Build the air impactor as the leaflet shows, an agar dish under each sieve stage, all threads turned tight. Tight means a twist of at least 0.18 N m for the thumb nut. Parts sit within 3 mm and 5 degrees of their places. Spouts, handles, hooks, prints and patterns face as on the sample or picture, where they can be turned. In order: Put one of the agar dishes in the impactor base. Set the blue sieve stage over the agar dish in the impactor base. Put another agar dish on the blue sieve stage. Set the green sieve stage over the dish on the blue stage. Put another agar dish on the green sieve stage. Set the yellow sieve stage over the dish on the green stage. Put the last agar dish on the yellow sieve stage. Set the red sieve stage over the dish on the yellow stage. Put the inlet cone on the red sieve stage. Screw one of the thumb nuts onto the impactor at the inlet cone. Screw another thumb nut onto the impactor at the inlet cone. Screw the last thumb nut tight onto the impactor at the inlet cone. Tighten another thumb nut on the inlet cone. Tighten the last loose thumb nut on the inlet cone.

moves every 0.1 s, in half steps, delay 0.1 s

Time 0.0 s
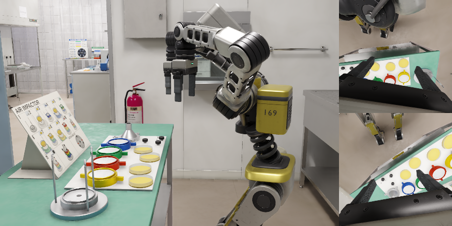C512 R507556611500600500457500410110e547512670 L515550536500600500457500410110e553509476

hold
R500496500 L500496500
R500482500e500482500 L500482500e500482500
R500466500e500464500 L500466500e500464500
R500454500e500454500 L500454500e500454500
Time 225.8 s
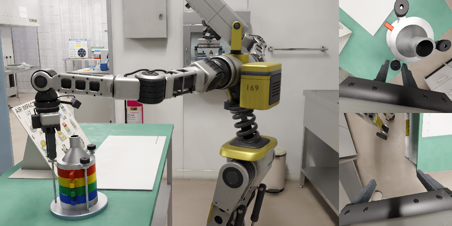C512 R553534702500600500400500494110e617511709 L415582488500600500543500410033e487534491

hold
hold
L500492500500482500500
L500484500500460500500
L500476500500434500500
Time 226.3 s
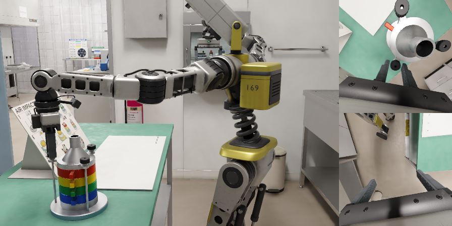C512 R553534702500600500400500494110e617511709 L415581488500600500550500414033e487534491

L502470501498412499503
L499464502500400500500
L500464500500398500500
L500464500500396500500
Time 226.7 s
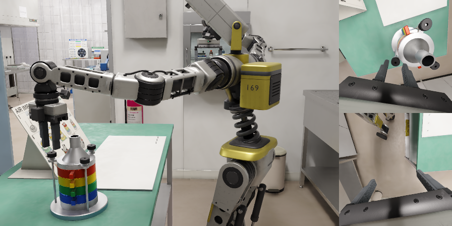C512 R553534702500600500400500494110e617511710 L415574488500600500592500462036e485535492

L500464500498394499500
L500462500497394500500
L502464501497396500500
L508470496500396500500
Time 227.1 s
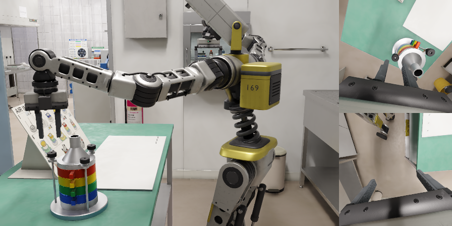C512 R553534702500600500400500494110e617511709 L415567488500600500596500529036e483536494

L515480492500394500500
L523490485497394500500
L530496483497396500500
L532498483500396500500
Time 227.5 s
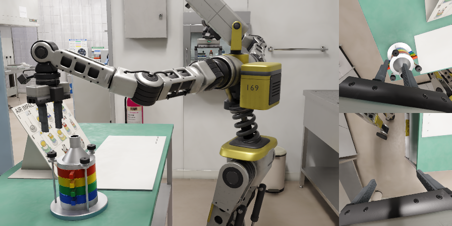C512 R553534702500600500400500494110e617511710 L418563487500600500547500588036e485534492

L532498483500394500500
L532500483499394502500
L534500484499394502500
L534498484502394501500e540468484
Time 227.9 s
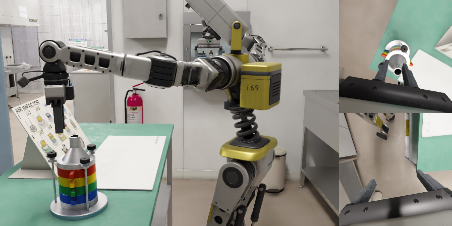C512 R553534702500600500400500494110e617511709 L425563483500600499472501596036e496520485

L532498483502394501500e537474487
L532500483500396500500e536478488
L534500481498396499500
L532500483500396500500
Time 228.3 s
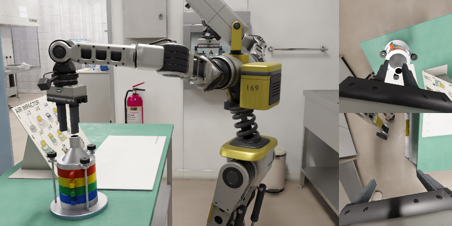C512 R553534702500600500400500494110e617511709 L433562479500600500412500548036e505514482

L532500483500396500500
L531506484500404500500
L526514488498416499500
L518530491498442499500
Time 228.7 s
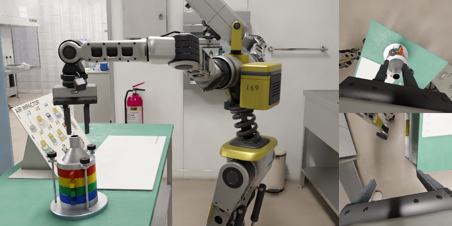C512 R553534702500600500400500494110e617511709 L440563476500600500403500475036e512508481

L509546495500466500500
L505550497
L501544498500496500500
L500526500
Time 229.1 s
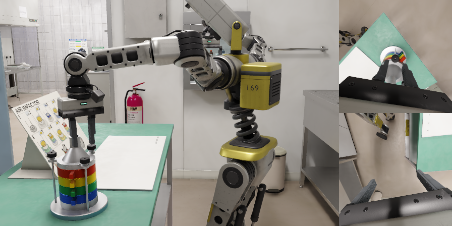C512 R553534702500600500400500494110e617511709 L443572475500600500415500448036e514507481

hold
hold
hold
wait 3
L500516503e500510497
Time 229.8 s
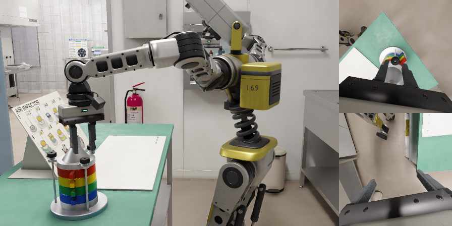C512 R553534702500600500400500494110e617511709 L443575475500600500415500447036e513508481

L500532503
L499536502
L500528500
L500516500
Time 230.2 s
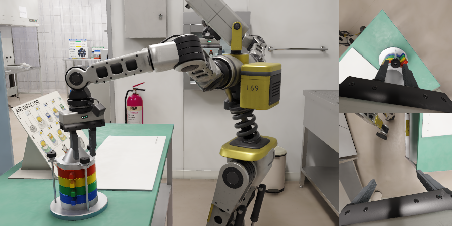C512 R553534702500600500400500494110e617511709 L442581475500600500415500447036e512510480

hold
hold
L500500500500500500478
hold
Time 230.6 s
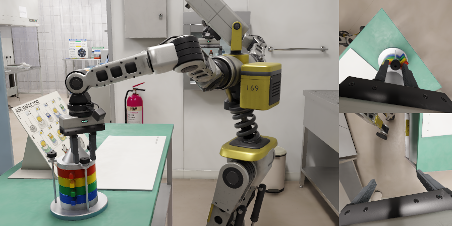C512 R553534702500600500400500494110e617511709 L442582475500600500415500447036e512510480

hold
hold
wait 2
L500500500500546500508
L500500500500592500500
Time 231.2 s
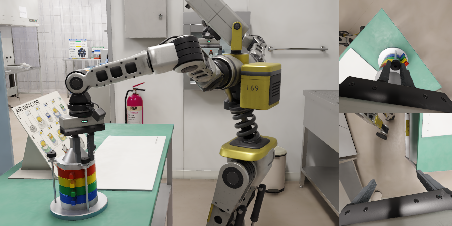C512 R553534702500600500400500494110e617511709 L442582475500600500415500447024e512510480

L500500500500610500500
L500500500501610498500e502516494
L500500500501610498508
L500500500501612498500
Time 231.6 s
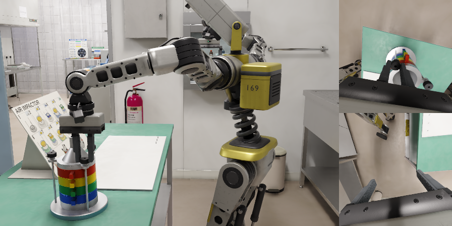C512 R553534702500600500400500494110e617511709 L443582475500600500402500518025e513512480

L500500500501612498500
L500500500501612498500
L500500500502612501500e501512496
L500500500502612501500
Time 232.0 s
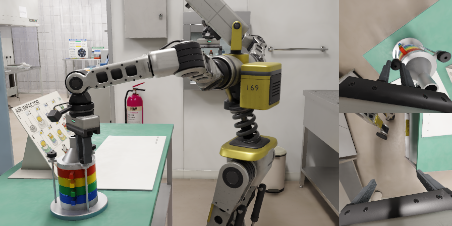C512 R553534702500600500400500494110e617511710 L443582475501600500445500584025e513514479

L499500502501612498508
L500500500501614498500
L500500500500614500500e503510497
L500500500500612500500
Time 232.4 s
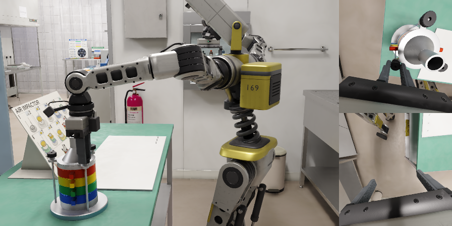C512 R553534702500600500400500494110e617511710 L442582475500600500534500594026e514516478

L500500500503612500500
L500500500501612498500
L500500500500614500500e503510497
L500500500503612500500
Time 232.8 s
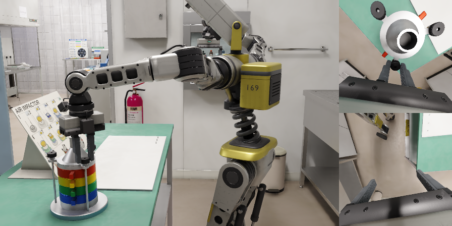C512 R553534702500600500400500494110e617511710 L442582475500600499592500539025e514518478

L500500500503612500500
L500500500501606498500
L498500499500566500500
L500500500500526500500
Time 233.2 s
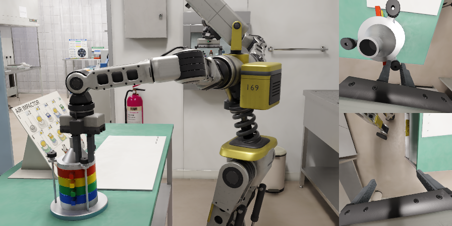C512 R553534702500600500400500494110e617511710 L443582475500600500596500471026e514518478

hold
hold
L500500500501546498504e498510499
L500500500501582498500
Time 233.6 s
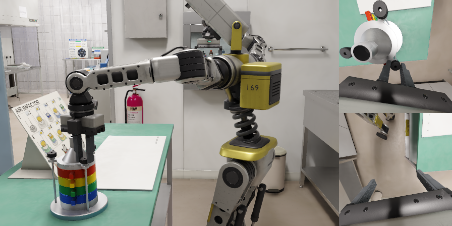C512 R553534702500600500400500494110e617511710 L443582475500600500592500461025e514518478

L500500500500564500500
hold
L499500502500508500500
hold
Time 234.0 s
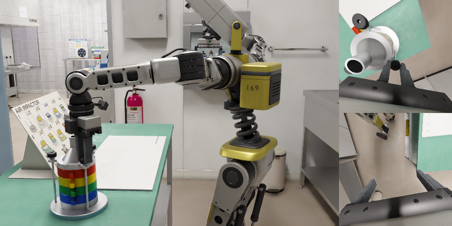C512 R553534702500600500400500494110e617511709 L443582475500600500571500429025e514519478

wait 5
L500500500500504500510
L500500500500504500508
hold
hold
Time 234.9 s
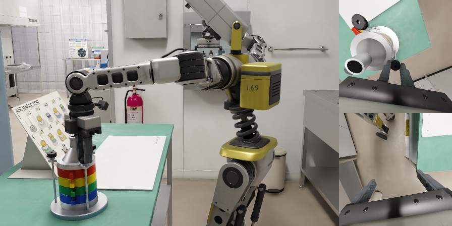C512 R553534702500600500400500494110e617511709 L443582475500600500570500429026e514519478

hold
L500500500
hold
hold
L500492500500480500500
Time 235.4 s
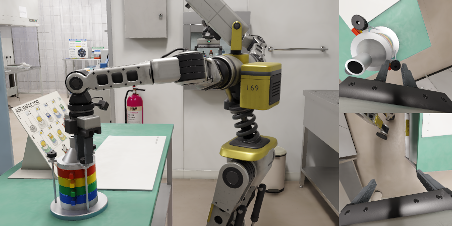C512 R553534702500600500400500494110e617511709 L442582475500600500569500428033e514519478

L500482500500458500503
L500470500500432500500
L500462500500412500500
L500458500500400500500e500496500
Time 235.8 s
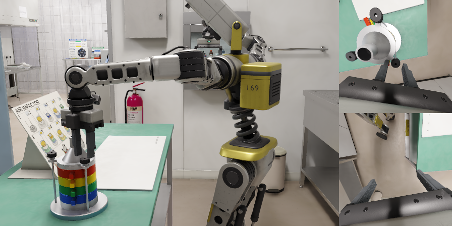C512 R553534702500600500400500494110e617511709 L442576475500600500594500467036e514517478

L500458500498394499500
L500456500498392499500
L500458500500394500500
L501462506499394502500
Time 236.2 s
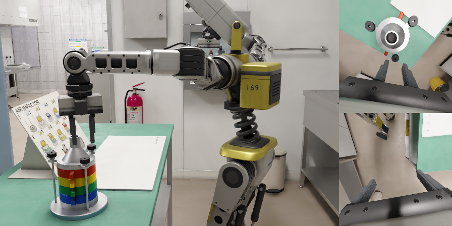C512 R553534702500600500400500494110e617511710 L442568475501600500594499534036e514516478

L498470514497394500500e500492503
L498482527498394499500e496500502
L496494536500392500500
L497500541499392502500
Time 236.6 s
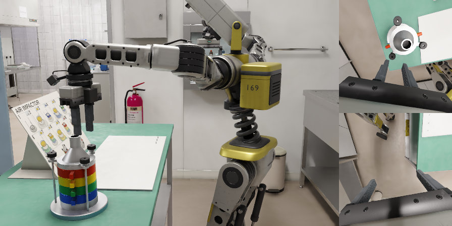C512 R553534702500600500400500494110e617511710 L442563479501600500542500591036e514515479

L497500544499392502500
L497500544500394500500
L497500544500394500500e492498504
L497500544500392500500
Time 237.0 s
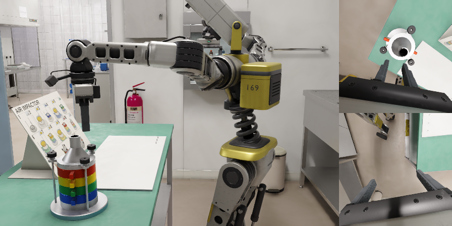C512 R553534702500600500400500494110e617511710 L441563490500600500456500590036e512512480

L497500544500392500500
L497500544500394500500
L497502544500394500500
L498506540500402500500e486502504
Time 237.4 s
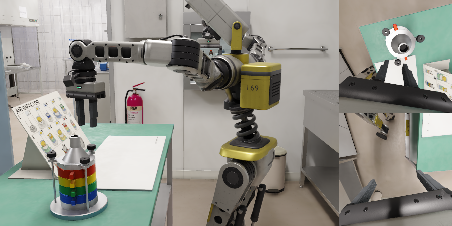C512 R553534702500600500400500494110e617511709 L441562498500600500409500541036e511511481

L497514534500414500500
L498530524500440500500
L500546513500464500500
L501550506500484500500
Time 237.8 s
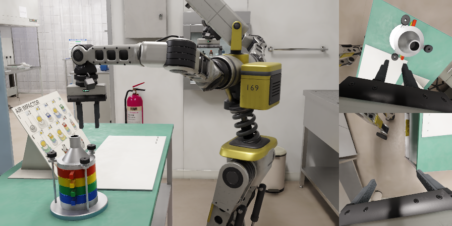C512 R553534702500600500400500494110e617511709 L440567505500600500401500488036e508511481

L502544501
L500526500
hold
L500502500
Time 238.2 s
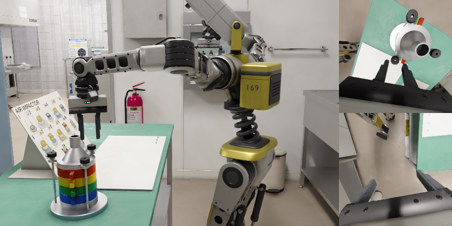C512 R553534702500600500400500494110e617511710 L440575505500600500401500483036e508512481

L500500500
hold
hold
hold
L501516498
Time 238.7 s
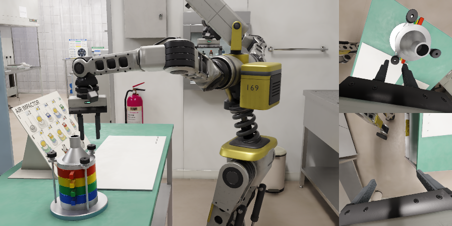C512 R553534702500600500400500494110e617511710 L440575505500600500401500483036e508512481

L503530500
L503534500
L500530500
L500518500
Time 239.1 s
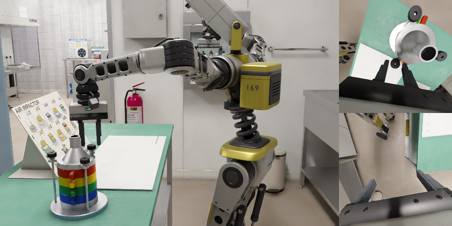C512 R553534702500600500400500494110e617511710 L441581505500600500401500483036e508512481

hold
hold
L500500500500500500478
hold
hold
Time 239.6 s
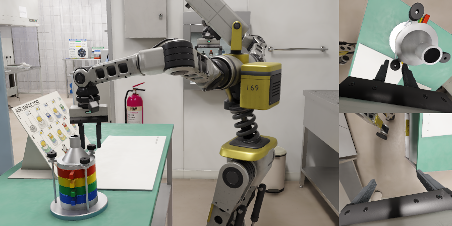C512 R553534702500600500400500494110e617511710 L441582505500600500401500483025e507513482

hold
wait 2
L500500500500546500508
L500500500500590500500
L500500500500608500500e501514496
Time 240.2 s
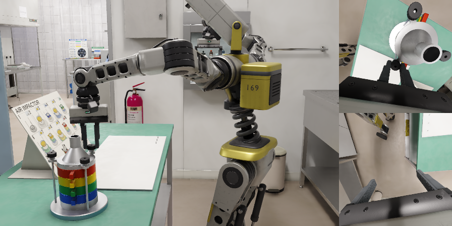C512 R553534702500600500400500494110e617511710 L441582505500600500400500496024e507513482

L500500500500610500508
L500500500501610498500
L500500500501610498500
L500500500501610498500
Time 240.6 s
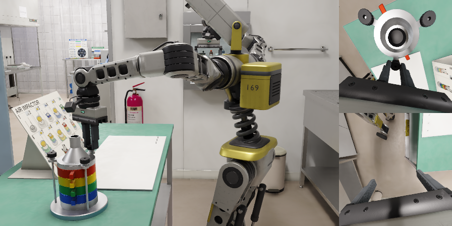C512 R553534702500600500400500494110e617511709 L441582505500600500428500570025e507515481

L500500500503612500500
L500500500503612500500
L500500500503610500500e503510497
L499500502503610500500
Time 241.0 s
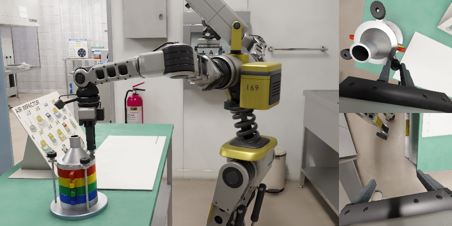C512 R553534702500600500400500494110e617511710 L441582505500600500512500599025e507516481

L500500500501612498500
L500500500500614500508
L500500500502614501508
L500500500503614500500
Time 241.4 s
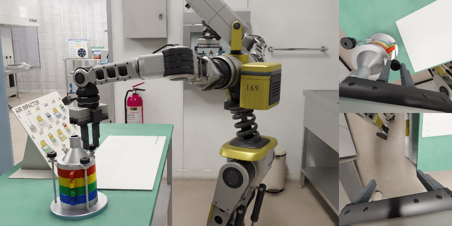C512 R553534702500600500400500494110e617511710 L441582505500600499580500559025e508516480

L500500500501612498500e498508499
L498500499500612500500
L498500499501612498500
L498500499501612498500
